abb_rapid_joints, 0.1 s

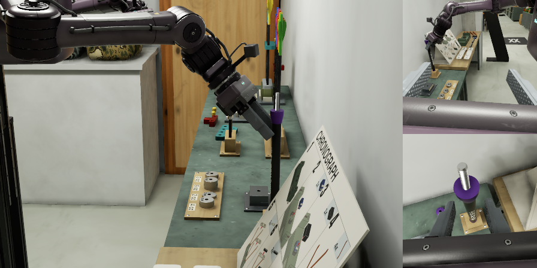R joints 62 69 -66 100 -51 -37 -61, 618 -394 232, 66 -20 -72, -29 -96 0, 42. L joints -48 54 48 139 -50 52 -138, 297 155 382, 9 -99 -7, -99 -8 -14, 110. Torso joints 781. Base. Camera 478 -1564 583, 0 96 -29, 100 0 -1
T_ROB_R: MoveAbsJ [62.4,69.5,-66.5,99.7,-51.4,-37.2,-60.7], vmax, fine, tool0;
T_ROB_R: g_MoveTo 42.0;
T_ROB_L: MoveAbsJ [-48.3,53.8,47.9,139.2,-50.0,52.4,-138.2], vmax, fine, tool0;
T_ROB_L: g_MoveTo 110.0;
Set_torso [780.6];
Set_base [0.0,0.0,0.0];

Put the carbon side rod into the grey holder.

T_ROB_R: MoveAbsJ [62.5,67.8,-66.7,96.5,-49.8,-36.6,-63.1], vmax, fine, tool0;
T_ROB_L: MoveAbsJ [-48.4,53.8,48.0,139.2,-50.0,52.5,-138.2], vmax, fine, tool0;
